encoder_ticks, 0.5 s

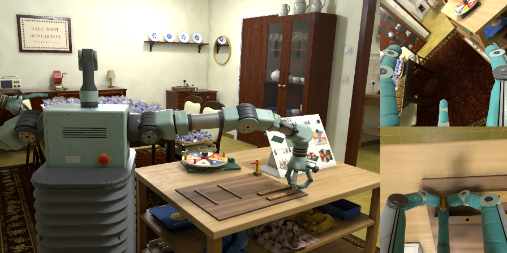R joints 28 102 -82 41 -63 81 2, 83 -847 25, 0 1 -100, 10 99 1, 14, tips 0 -15 132, 13 8 133, -12 7 133. L joints 33 59 11 106 -93 102 -166, 437 310 297, 39 -85 -35, -92 -33 -21, 142, tips 0 82 147, 71 -41 147, -71 -41 147. Torso joints 297. Base. Camera -1226 -270 572, 97 -9 -20, -8 -100 2
2371,3213,1119,2513,1327,2968,2076,14,0,-15,132,13,8,133,-12,7,133,2421,2723,2176,3248,986,3208,162,142,0,82,147,71,-41,147,-71,-41,147,297,0,0,2048

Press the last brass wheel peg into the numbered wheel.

2374,3210,1113,2514,1332,2962,2077,0,0,-3,125,-3,-2,121,3,-2,121,2421,2723,2176,3249,985,3208,163,142,0,82,147,71,-41,147,-71,-41,147,297,0,0,2048
